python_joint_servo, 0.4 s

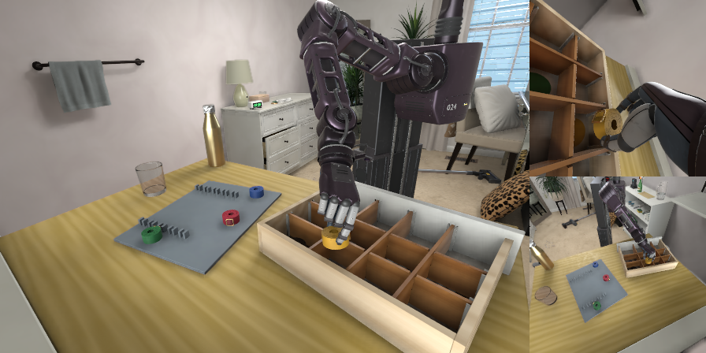R joints 14 118 -63 103 22 -13 88, 316 -600 112, 1 -26 -97, 93 -36 10, 26, tips 12 12 105, 12 64 105, 5 38 53, -8 36 47, -18 35 42. Torso joints 704. Base. Camera 631 -861 391, -85 36 -39, 41 91 -7
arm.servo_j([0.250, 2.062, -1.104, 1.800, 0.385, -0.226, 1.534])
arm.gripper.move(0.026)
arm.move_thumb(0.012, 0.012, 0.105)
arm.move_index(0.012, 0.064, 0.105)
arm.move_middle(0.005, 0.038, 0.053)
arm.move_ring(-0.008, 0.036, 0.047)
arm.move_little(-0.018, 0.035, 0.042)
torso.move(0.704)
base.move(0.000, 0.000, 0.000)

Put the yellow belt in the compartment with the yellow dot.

arm.servo_j([0.274, 2.034, -1.124, 1.790, 0.362, -0.238, 1.533])
arm.gripper.move(0.011)
arm.move_thumb(0.014, 0.026, 0.102)
arm.move_index(0.014, 0.050, 0.103)
arm.move_middle(0.005, 0.037, 0.053)
arm.move_ring(-0.009, 0.036, 0.046)
